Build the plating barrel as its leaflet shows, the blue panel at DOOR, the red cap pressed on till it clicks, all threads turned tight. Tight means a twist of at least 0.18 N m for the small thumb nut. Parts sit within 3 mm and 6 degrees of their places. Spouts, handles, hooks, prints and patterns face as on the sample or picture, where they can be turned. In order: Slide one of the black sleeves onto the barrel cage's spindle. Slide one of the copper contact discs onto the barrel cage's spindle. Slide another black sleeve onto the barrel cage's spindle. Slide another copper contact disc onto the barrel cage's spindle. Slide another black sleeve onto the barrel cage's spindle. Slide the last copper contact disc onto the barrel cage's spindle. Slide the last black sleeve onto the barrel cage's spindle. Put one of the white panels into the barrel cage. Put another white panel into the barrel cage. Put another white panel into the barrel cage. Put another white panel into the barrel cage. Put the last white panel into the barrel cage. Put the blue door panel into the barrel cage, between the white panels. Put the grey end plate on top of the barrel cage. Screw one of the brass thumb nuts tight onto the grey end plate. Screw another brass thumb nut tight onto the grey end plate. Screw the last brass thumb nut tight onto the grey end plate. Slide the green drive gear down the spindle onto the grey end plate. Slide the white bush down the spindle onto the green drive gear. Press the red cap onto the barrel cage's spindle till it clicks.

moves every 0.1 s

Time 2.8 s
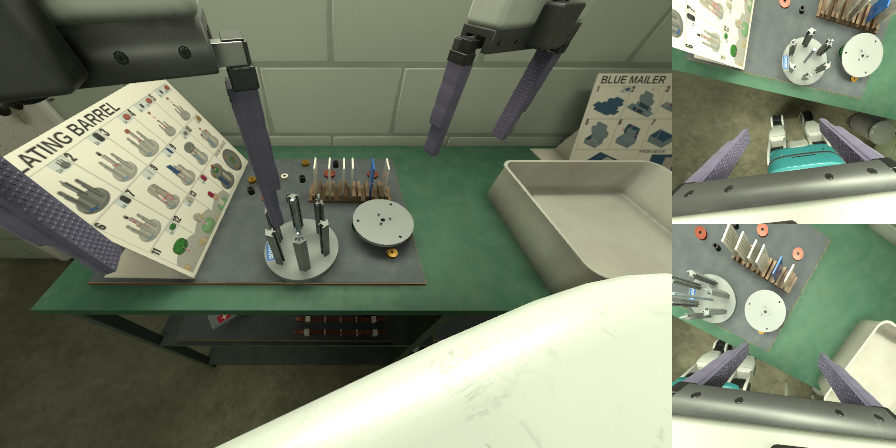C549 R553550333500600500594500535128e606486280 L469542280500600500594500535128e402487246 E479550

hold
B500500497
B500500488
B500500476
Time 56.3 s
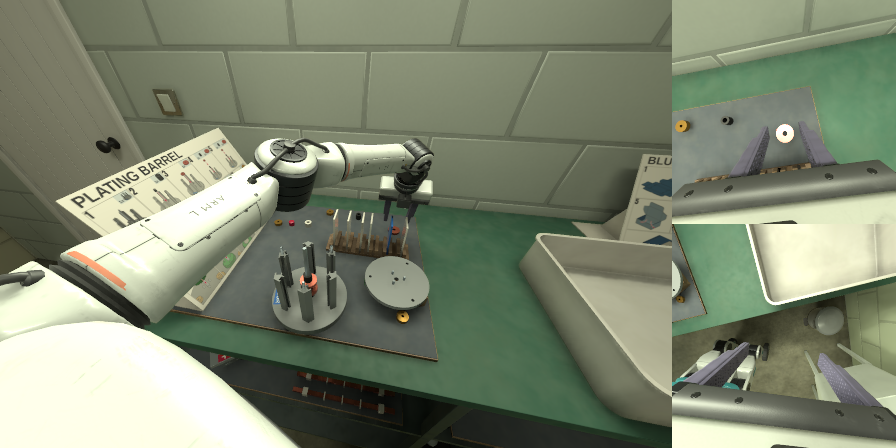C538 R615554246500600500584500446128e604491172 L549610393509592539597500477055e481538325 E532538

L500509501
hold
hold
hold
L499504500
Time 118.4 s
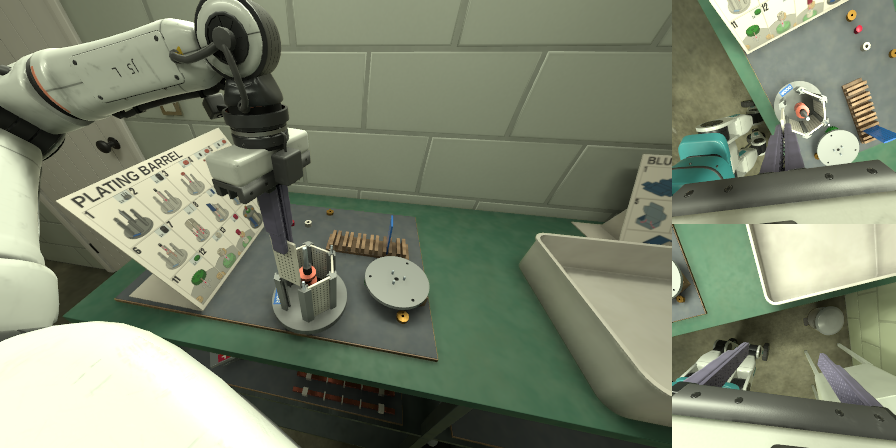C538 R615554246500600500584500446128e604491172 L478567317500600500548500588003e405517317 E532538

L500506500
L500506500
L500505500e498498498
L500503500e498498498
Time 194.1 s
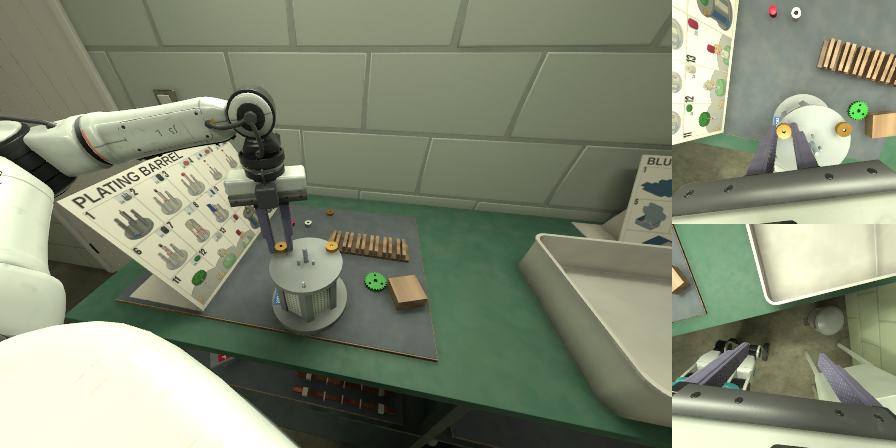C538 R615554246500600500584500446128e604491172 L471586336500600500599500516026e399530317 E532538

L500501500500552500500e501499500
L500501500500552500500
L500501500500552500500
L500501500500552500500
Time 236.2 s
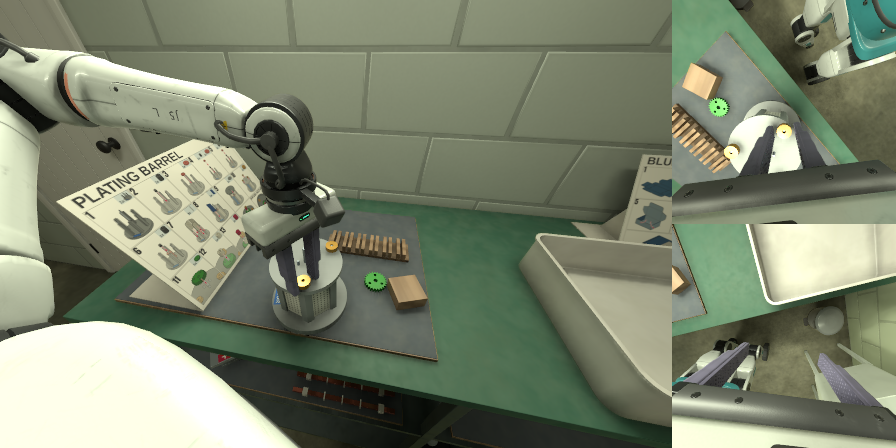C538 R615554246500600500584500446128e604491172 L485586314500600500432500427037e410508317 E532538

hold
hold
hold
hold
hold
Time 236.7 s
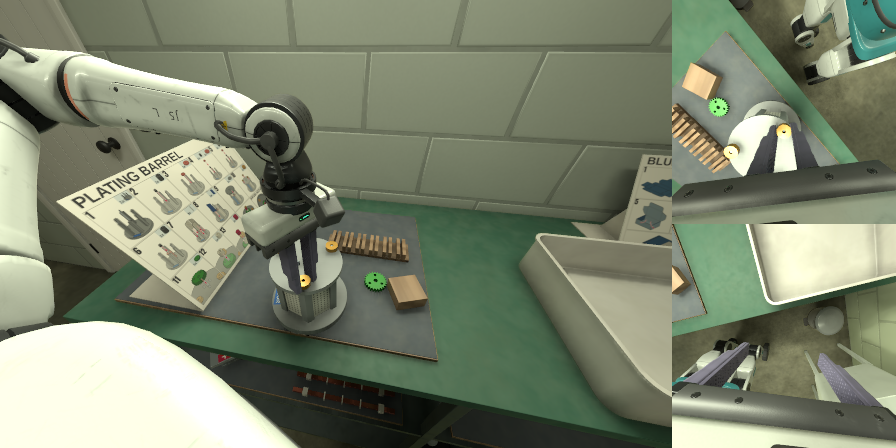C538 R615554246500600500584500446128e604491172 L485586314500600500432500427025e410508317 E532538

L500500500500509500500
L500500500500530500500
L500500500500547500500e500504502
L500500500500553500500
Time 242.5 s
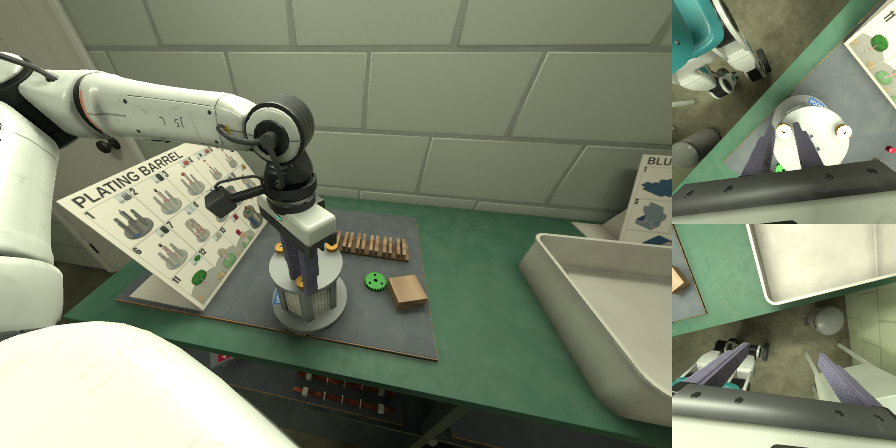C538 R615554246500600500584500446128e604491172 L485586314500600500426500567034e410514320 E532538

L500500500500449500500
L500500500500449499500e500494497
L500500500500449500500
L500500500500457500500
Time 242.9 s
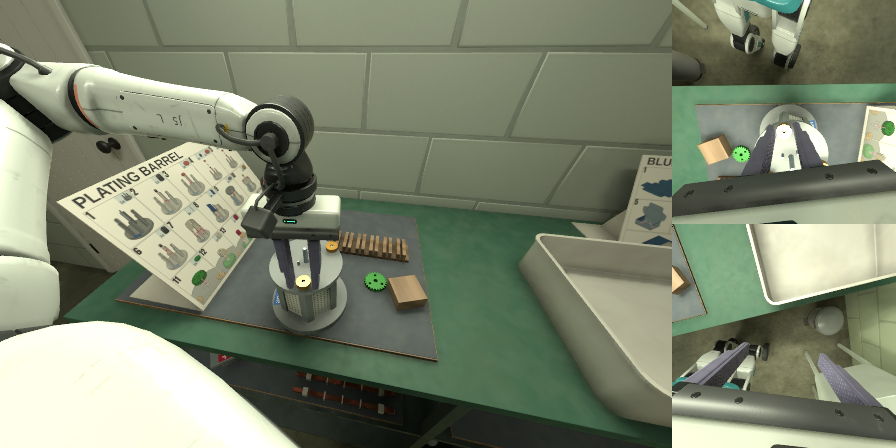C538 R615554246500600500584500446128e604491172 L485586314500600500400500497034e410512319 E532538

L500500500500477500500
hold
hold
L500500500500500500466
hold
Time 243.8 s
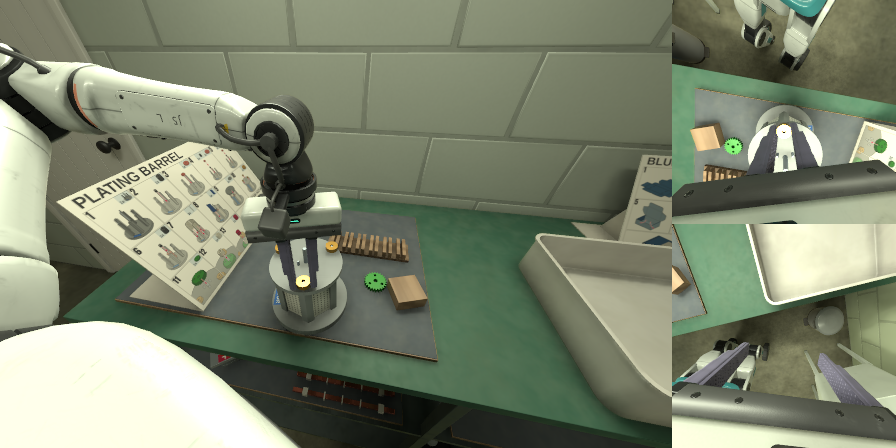C538 R615554246500600500584500446128e604491172 L485586313500600500400500490025e410512319 E532538

L500500500500545500500
L500500500500551500500
L500500500500552500500e500505502
L500500500500552500500
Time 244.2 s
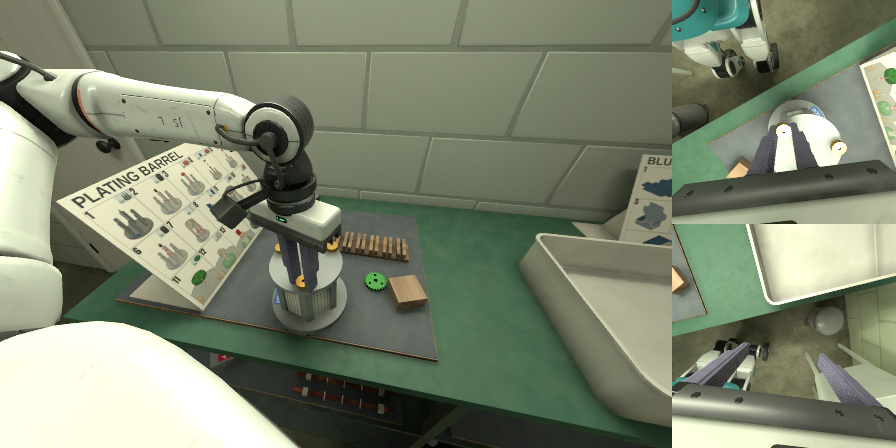C538 R615554246500600500584500446128e604491172 L485586313500600500420500560025e410514319 E532538

L500500500500552500500
L500500500500552500500e501505502
L500500500500552500500
L500500500500552500500
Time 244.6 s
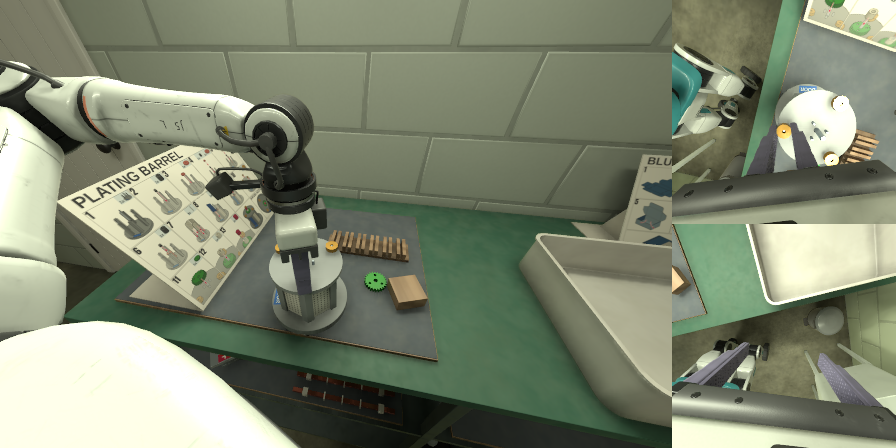C538 R615554246500600500584500446128e604491172 L485586313500600500487500599025e410516320 E532538

L500500500500552500500e501503501
L500500500500552500500
L500500500501547500500
L500500500501533500500
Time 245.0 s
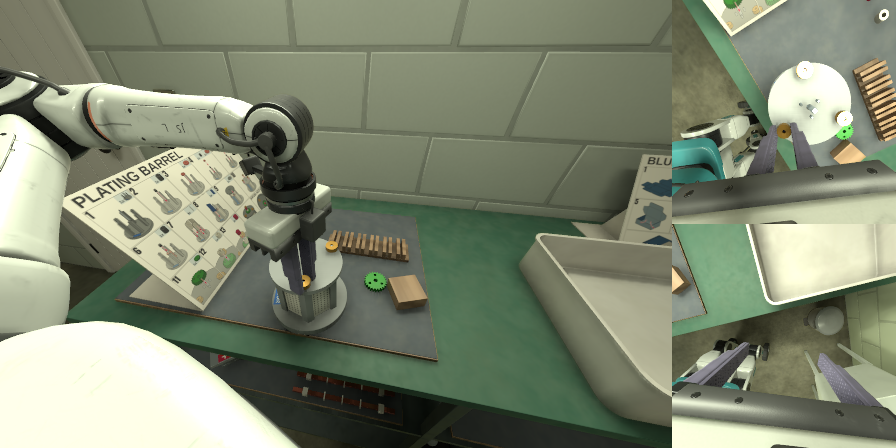C538 R615554246500600500584500446128e604491172 L485586313500600500559500580025e410518321 E532538

L500500500501522500500
L500500500501518500500
L500500500501517500500e502499500
L500500500501517500500
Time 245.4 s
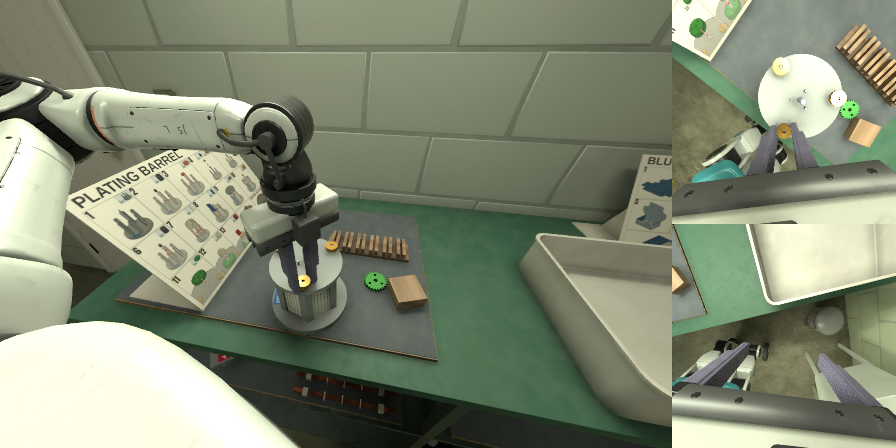C538 R615554246500600500584500446128e604491172 L485586313500600500581500559025e410519321 E532538

L500500500501517500500
L500500500501517500500
L500500500501517500500
L500500500501517500500
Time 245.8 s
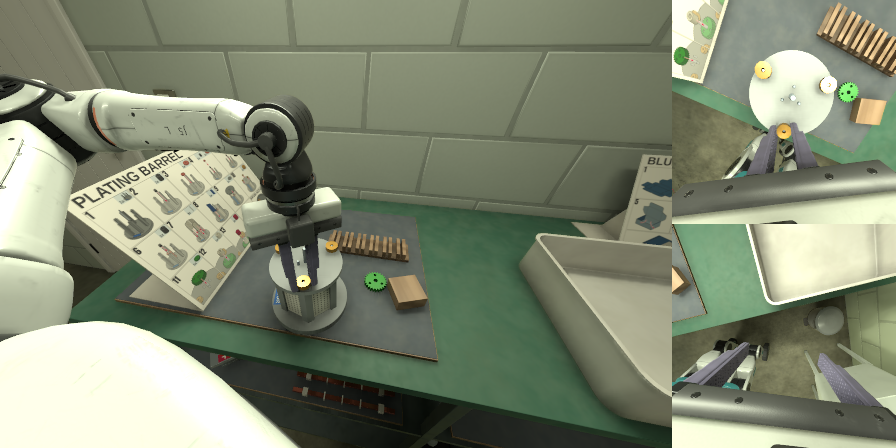C538 R615554246500600500584500446128e604491172 L485586313500600500594500535025e410520322 E532538

L500500500501517500500e501497499
L500500500501517500500
L500500500501522500500
L500500500501536500500
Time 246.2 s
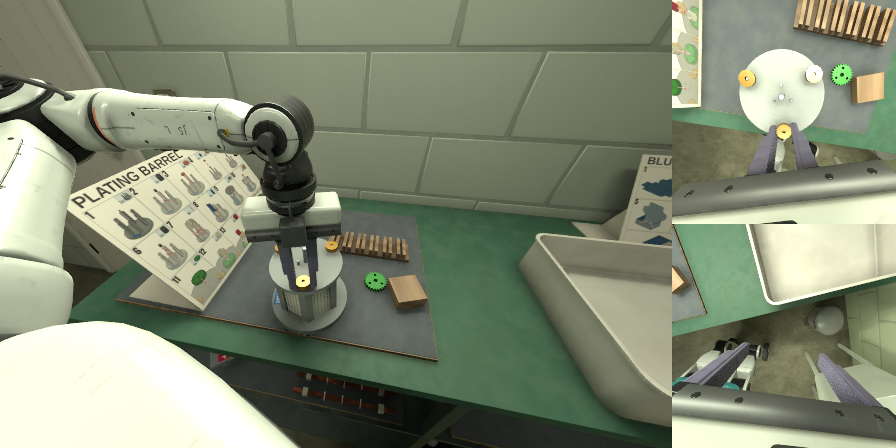C538 R615554246500600500584500446128e604491172 L485586313500600500600500506025e410520322 E532538

L500500500501548500500
L500500500501551500500e501503501
L500500500501552500500
L500500500501552500500
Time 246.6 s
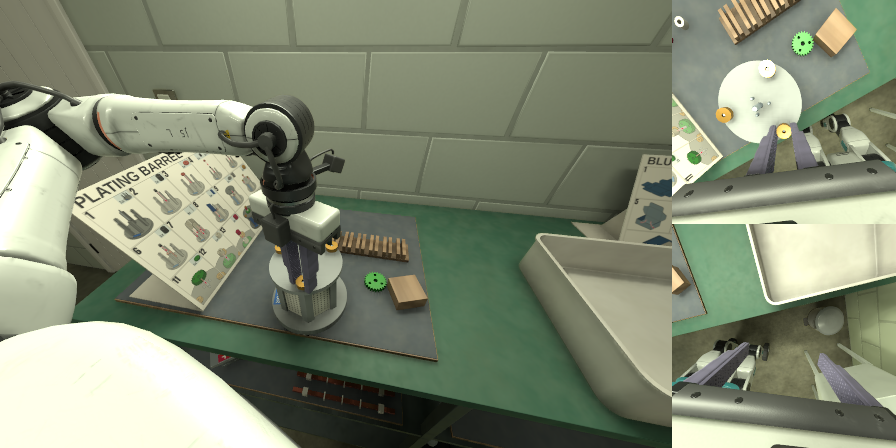C538 R615554246500600500584500446128e604491172 L485586313500600500577500436025e410522323 E532538

L500500500501552500500e502503501
L500500500501552500500
L500500500501544500500
L500500500501523500500
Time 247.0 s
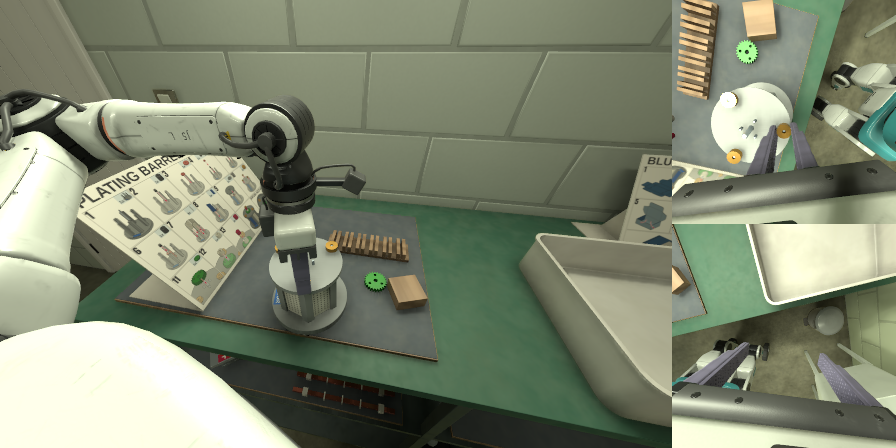C538 R615554246500600500584500446128e604491172 L485586313500600500513500401025e411524323 E532538

hold
L500500500500501500500
hold
hold
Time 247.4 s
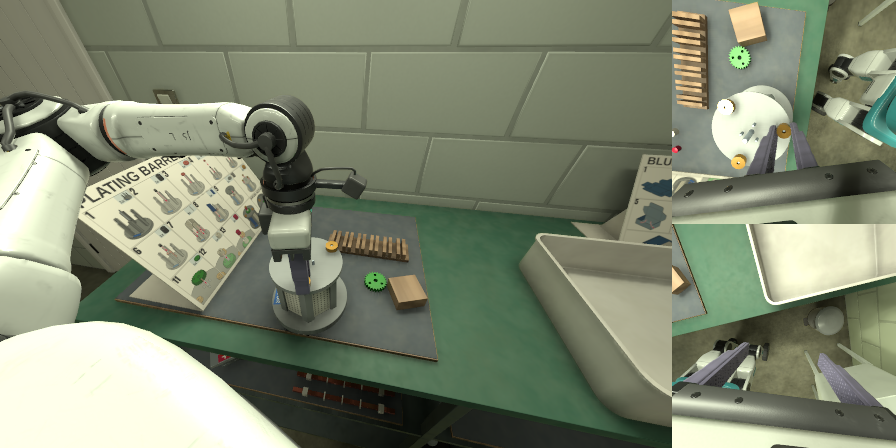C538 R615554246500600500584500446128e604491172 L485586313500600500507500400025e411524323 E532538

L500500500501500500510
L500500500501500500509
hold
hold
hold
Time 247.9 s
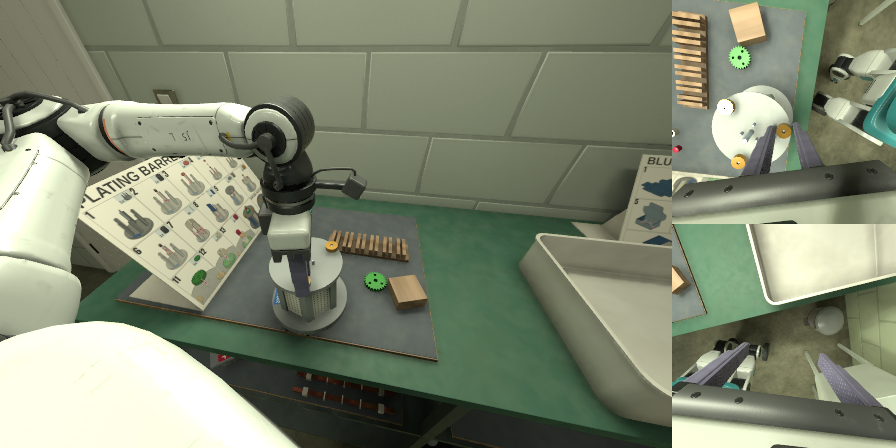C538 R615554246500600500584500446128e604491172 L485586313500600501507501400034e411524323 E532538

hold
L500500501500492500500e500496499
L500500500500472500500
L501500500500455499500
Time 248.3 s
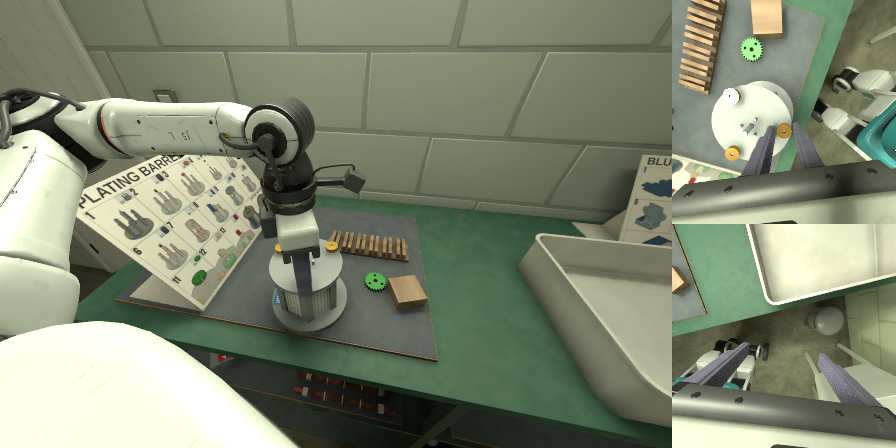C538 R615554246500600500584500446128e604491172 L485586313500600501535501406034e411523323 E532538

L500500500500449499500e499496498
L500500500500449500500
L500500500500449500500
L500500500500449500500e499494498
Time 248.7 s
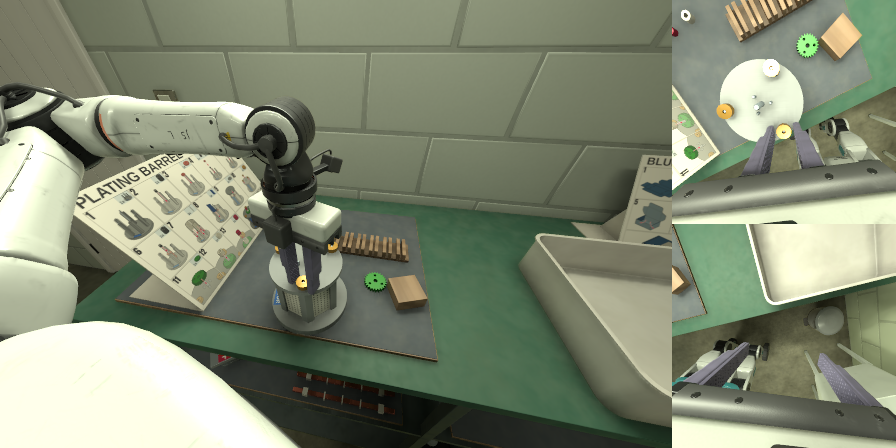C538 R615554246500600500584500446128e604491172 L485587314500600501586501449034e411522323 E532538

L500500500500449499500
L500499500500449499500
L500500500499449500500
L500500500499448500500e500494498
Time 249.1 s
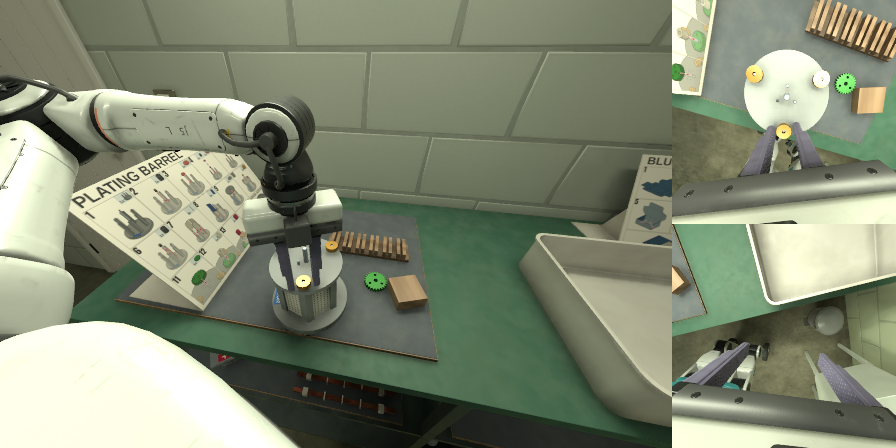C538 R615554246500600500584500446128e604491172 L485586314500600500597500525034e411520322 E532538

L500500500500449500500
L500500500501449499500
L500500500500449499500e499494497
L500500500500449500500
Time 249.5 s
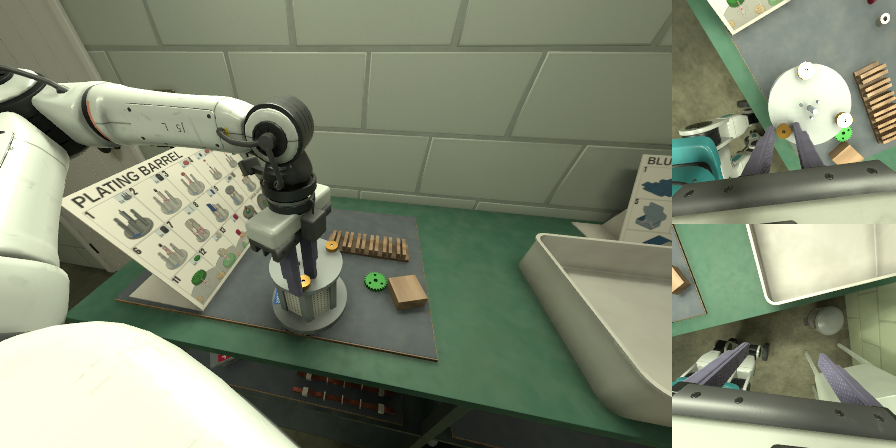C538 R615554246500600500584500446128e604491172 L485586314500600501542500591034e410517321 E532538

L500500500500449500500
L500500500500449499500
L500500500500449499500e499494497
L500500500500449500500
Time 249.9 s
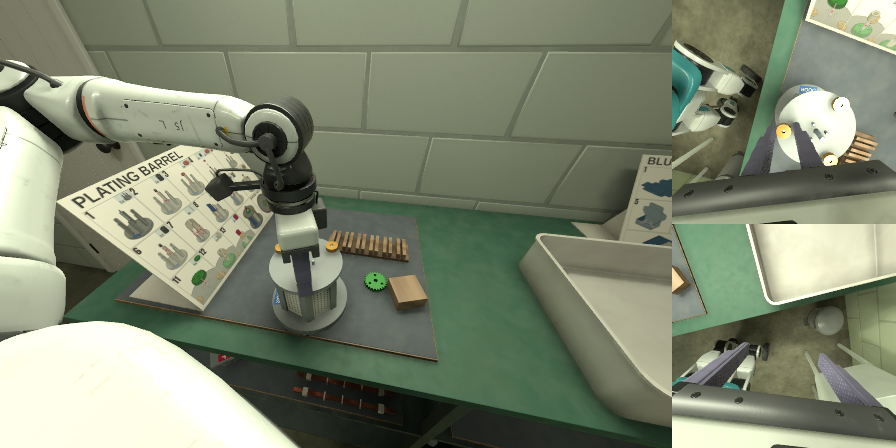C538 R615554246500600500584500446128e604491172 L485586314500600500475500597034e410515320 E532538

L500500500500449500500
L500500500500449500500
L500500500500449500500e500494498
L500500500500449500500
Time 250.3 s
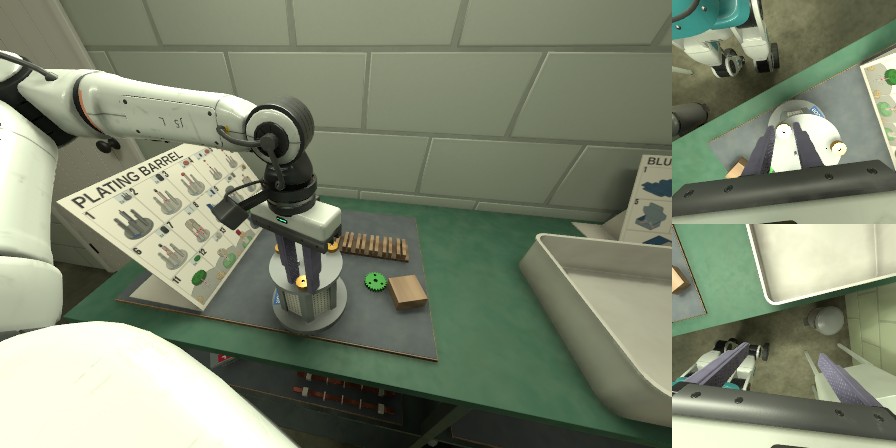C538 R615554246500600500584500446128e604491172 L485586314500600500409500542034e410513319 E532538

L500500500500449500500
L500500500500457500500e500494497
L500500500500477500500
L500499500500493500500
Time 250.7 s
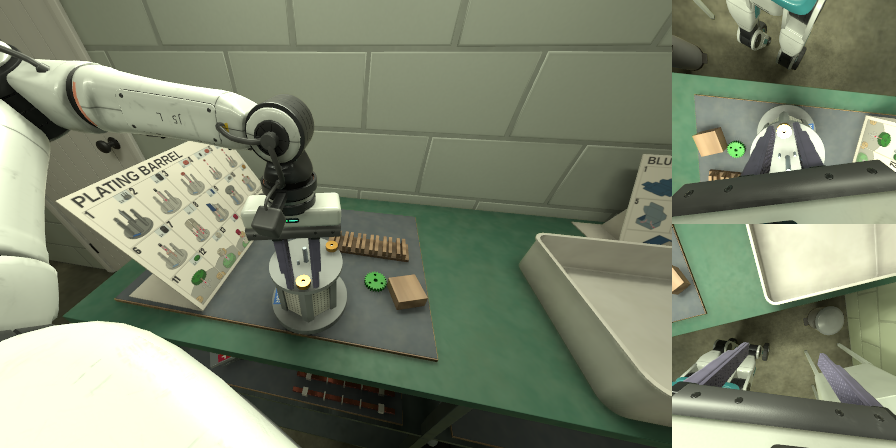C538 R615554246500600500584500446128e604491172 L485586314500600500400500493034e410511319 E532538

L500500500
L500500500500501500466
hold
hold
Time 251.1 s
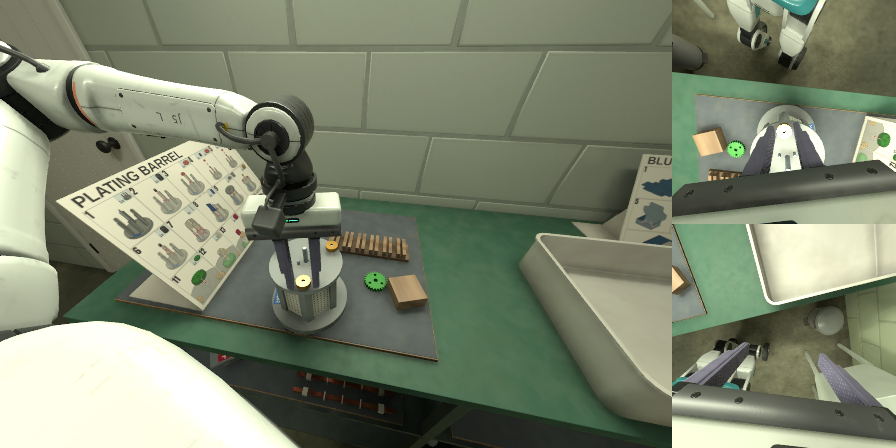C538 R615554246500600500584500446128e604491172 L485586314500600500400500493034e410511318 E532538

hold
hold
hold
L500500500500508500500
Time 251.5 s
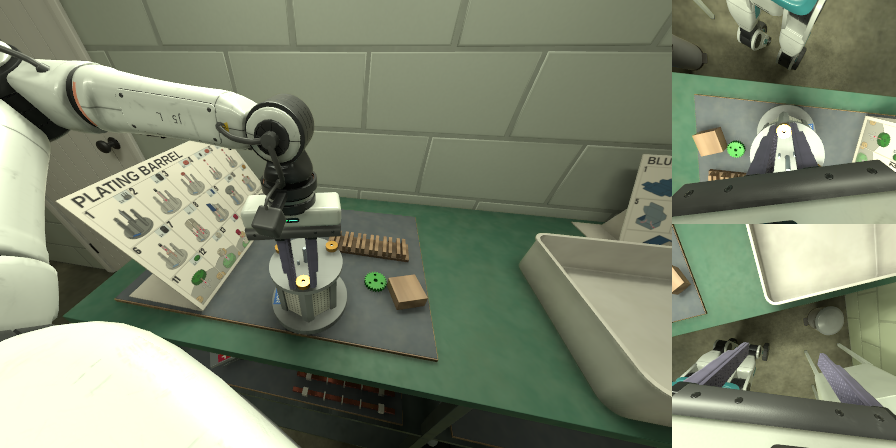C538 R615554246500600500584500446128e604491172 L485586314500600500400500494025e410511319 E532538

L500500500500528500500
L500500500500544500500
L500500500500550500500e500504502
L500500500500551500500
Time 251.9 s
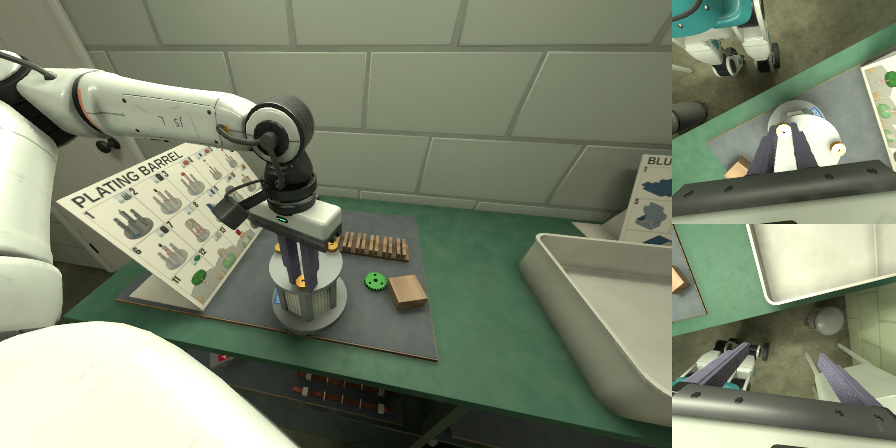C538 R615554246500600500584500446128e604491172 L485586314500600500418500557025e410513319 E532538

L500500500500551500500
L500500500500551500500e500503501
L500500500500551500500
L500500500500551500500
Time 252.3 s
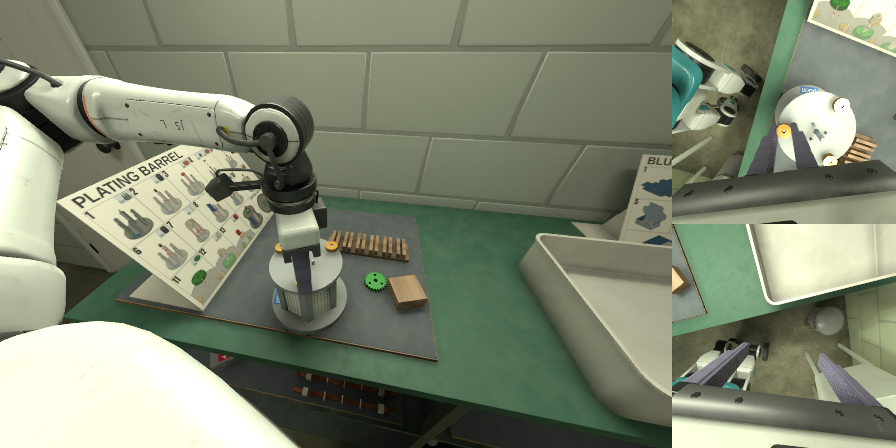C538 R615554246500600500584500446128e604491172 L485586314500600500473500596025e410515320 E532538

L500500500500551500500
L500500500500552500500e500503501
L500500500500552500500
L500500500500551500500
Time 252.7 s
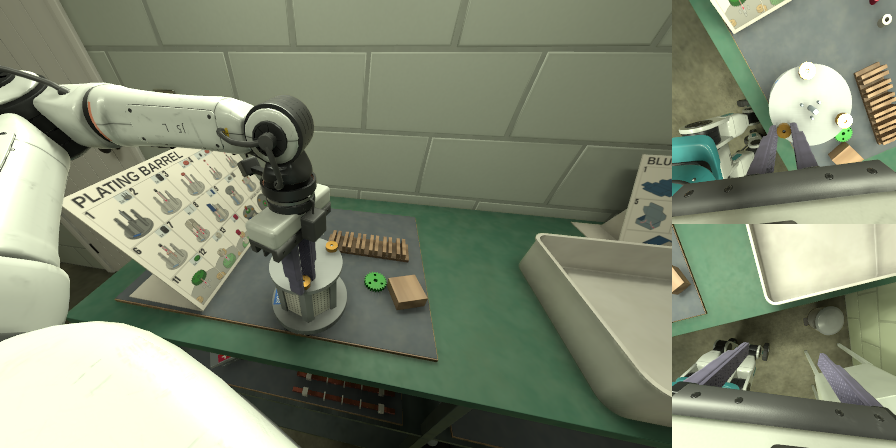C538 R615554246500600500584500446128e604491172 L485586313500600500558500582025e410518321 E532538

L500500500500551500500
L500500500500551500500e501502501
L500500501501551500500
L500500501501551500500
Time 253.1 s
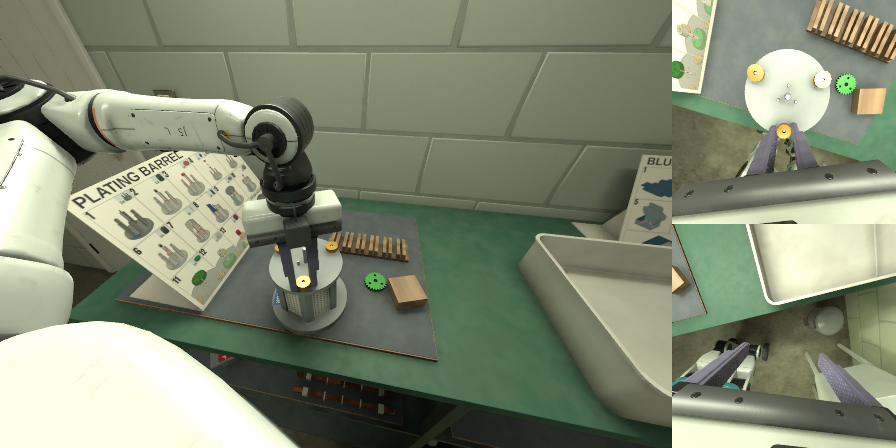C538 R615554246500600500584500446128e604491172 L485586313500600500598500517025e410520322 E532538

L500500501501551500500
L500500501501551500500e500501500
L500500501501551500500
L500500501501551500500
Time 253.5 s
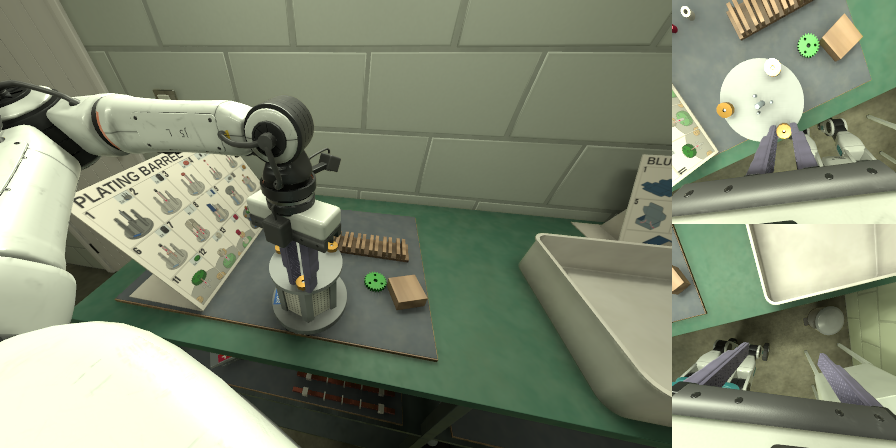C538 R615554246500600500584500446128e604491172 L485586314500600500587500451025e410522322 E532538

L500500501501551500500
L500500500501551500500e501503501
L500500500501551500500
L500500500501544500500
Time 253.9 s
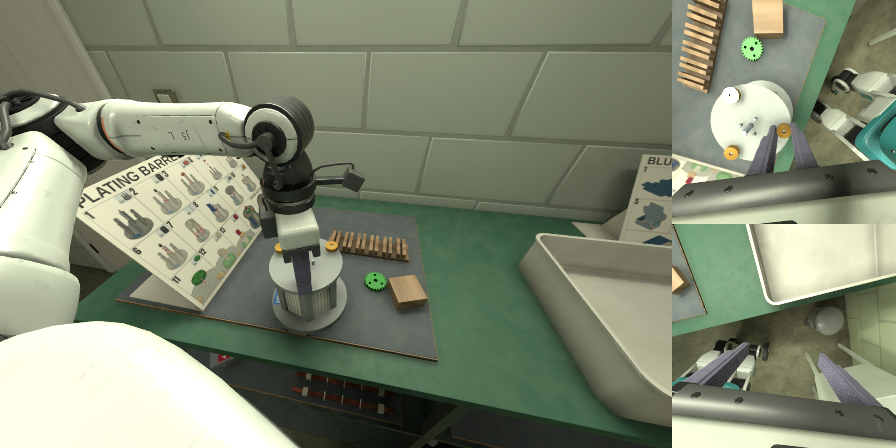C538 R615554246500600500584500446128e604491172 L485586313500600500519500402025e410524323 E532538

L500500500501524500500
hold
hold
L501500500501500500510
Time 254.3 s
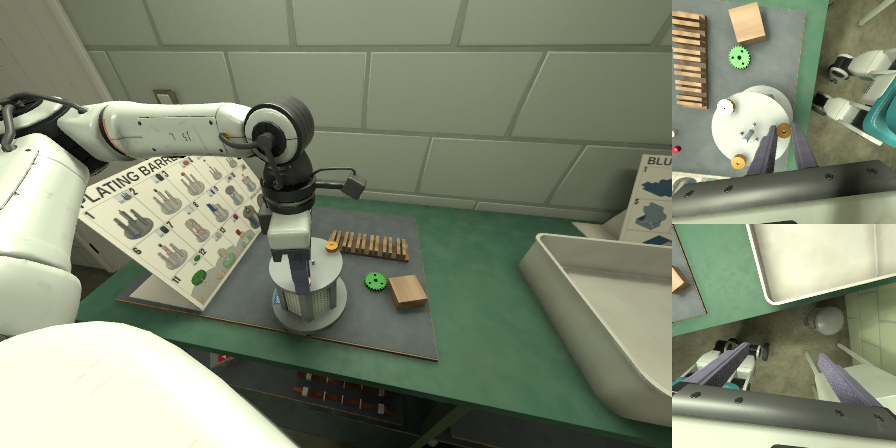C538 R615554246500600500584500446128e604491172 L485586313500600500507500400025e411524323 E532538

L501500500501500500509e500495499
hold
hold
L500500500500498500500
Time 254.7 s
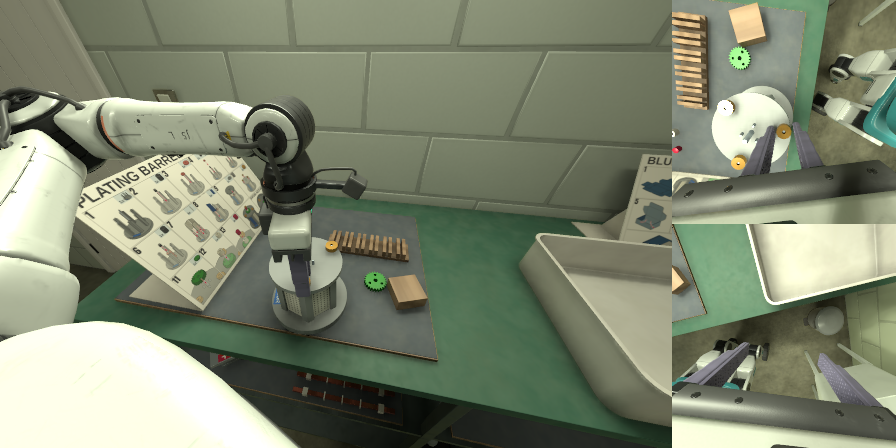C538 R615554246500600500584500446128e604491172 L485586313500600500507500400034e411523323 E532538

L499500501500482500500
L499500500500462500500
L500500500500451500500
L500500500500449500500e500496499
